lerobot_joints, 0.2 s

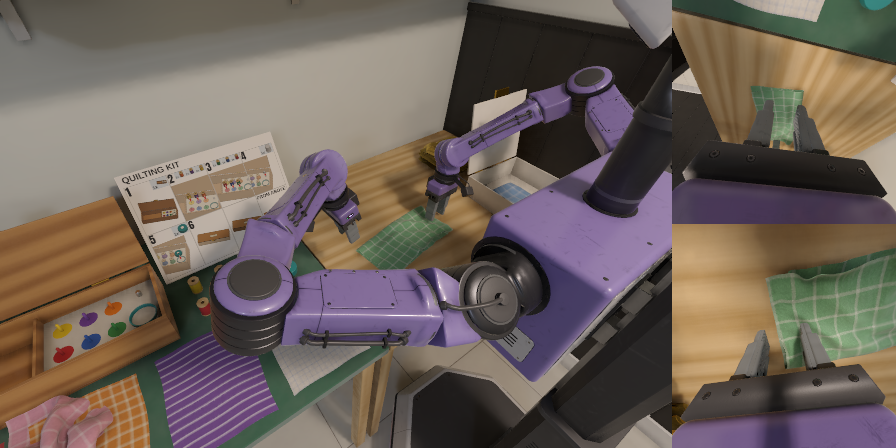R joints 113 38 48 109 -59 -65 70, 461 -146 28, -2 8 -100, -13 99 8, 44. L joints 128 69 54 123 -44 -82 -17, 422 211 159, 2 -31 -95, 100 5 0, 30. Torso joints 692. Base. Camera -65 541 717, 64 -38 -67, -53 -85 -2
{"right_j1.pos": 112.7, "right_j2.pos": 37.5, "right_j3.pos": 48.5, "right_j4.pos": 108.9, "right_j5.pos": -58.8, "right_j6.pos": -65.2, "right_j7.pos": 70.3, "right_grip.pos": 47, "left_j1.pos": 128.3, "left_j2.pos": 69.1, "left_j3.pos": 53.9, "left_j4.pos": 123.3, "left_j5.pos": -44.0, "left_j6.pos": -82.2, "left_j7.pos": -17.2, "left_grip.pos": 32, "t1.pos": 691.8, "forward.pos": 0.0, "left.pos": 0.0, "turn_left.pos": 0.0}

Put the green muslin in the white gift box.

{"right_j1.pos": 111.0, "right_j2.pos": 36.7, "right_j3.pos": 47.7, "right_j4.pos": 107.9, "right_j5.pos": -60.8, "right_j6.pos": -63.2, "right_j7.pos": 70.1, "right_grip.pos": 47, "left_j1.pos": 128.3, "left_j2.pos": 69.1, "left_j3.pos": 53.9, "left_j4.pos": 123.3, "left_j5.pos": -44.0, "left_j6.pos": -82.2, "left_j7.pos": -17.2, "left_grip.pos": 32, "t1.pos": 691.9, "forward.pos": 0.1, "left.pos": 0.0, "turn_left.pos": 0.0}
